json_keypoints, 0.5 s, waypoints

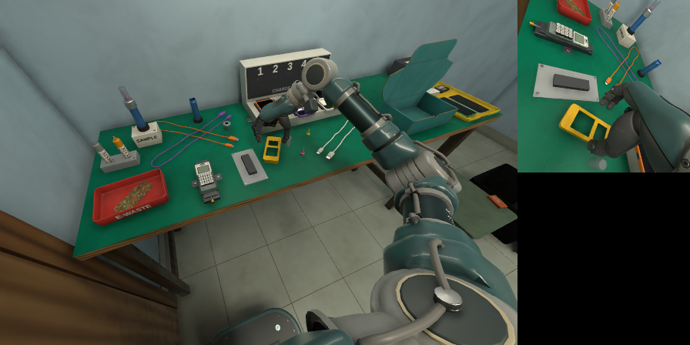R 559 -238 55, 0 0 -100, 49 87 0, 62, tips 15 8 124, 24 85 126, 6 85 125, -10 41 66, -21 39 60. Camera 125 -32 454, 60 -23 -76, -35 -94 0
{"arm": {"points": [558.5, -238.3, 175.3, 538.5, -274.0, 55.3, 578.6, -202.7, 55.3], "thumb": [14.9, 8.2, 124.4], "index": [23.7, 84.9, 125.6], "middle": [6.2, 85.2, 125.2], "ring": [-9.7, 40.6, 66.0], "little": [-21.3, 39.0, 59.7]}}

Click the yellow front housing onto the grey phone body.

{"arm": {"points": [560.6, -242.1, 136.7, 540.8, -277.8, 16.6, 581.4, -206.2, 16.8], "thumb": [14.8, 8.1, 124.3], "index": [23.7, 85.2, 125.6], "middle": [6.2, 85.2, 125.4], "ring": [-9.8, 40.9, 66.1], "little": [-21.4, 39.0, 59.3]}}
